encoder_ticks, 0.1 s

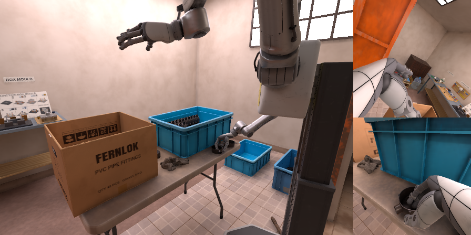R joints -15 54 -42 103 9 -8 72, 379 -305 27, 1 55 -84, 100 -2 0, 24, tips 15 30 134, 25 70 135, 6 69 135, -11 43 71. L joints -3 127 28 133 -125 76 -11, 538 377 706, 92 -14 -37, -19 -98 -9, 104, tips 9 10 133, 25 -112 135, 7 -113 135, -11 -113 131. Torso joints 865. Base. Camera 60 908 612, 48 -84 -26, -87 -50 -1
1881,2666,1569,3222,2150,1956,2867,24,15,30,134,25,70,135,6,69,135,-11,43,71,2011,3496,2370,3557,626,2914,1924,104,9,10,133,25,-112,135,7,-113,135,-11,-113,131,865,0,0,2048

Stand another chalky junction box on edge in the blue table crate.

1881,2667,1569,3223,2150,1956,2867,16,16,34,134,25,66,135,6,64,135,-11,43,71,2011,3496,2370,3557,626,2914,1924,104,9,10,133,25,-112,135,7,-113,135,-11,-113,131,865,0,0,2048
